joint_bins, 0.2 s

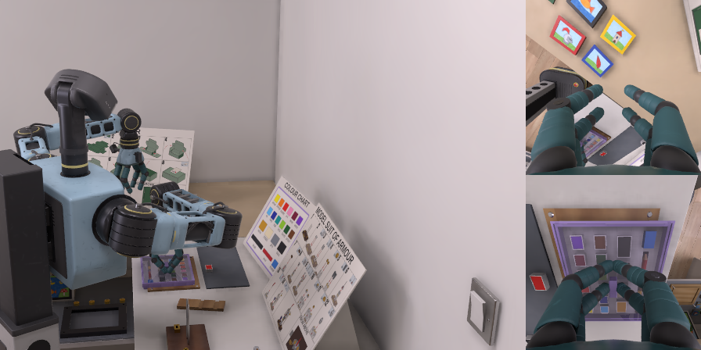R joints 76 -3 -91 86 -104 89 118, 362 113 34, 0 0 -100, -88 47 0, 0, tips 19 -6 130, 19 5 129, -19 11 130, -19 -12 130. L joints 102 80 -94 94 93 -97 -153, 442 456 166, 0 0 -100, 98 21 0, 27, tips 19 22 131, 19 -22 131, -19 -21 131, -19 21 131. Torso joints 643. Base. Camera -627 -1516 931, 60 73 -31, 78 -63 2

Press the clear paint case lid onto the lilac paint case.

130 128 130 130 130 130 129 0 128 128 128 128 128 128 128 128 128 128 128 128 128 128 128 129 128 128 128 63 128 128 128 128 128 128 128 128 128 128 128 128 128 128 128 128
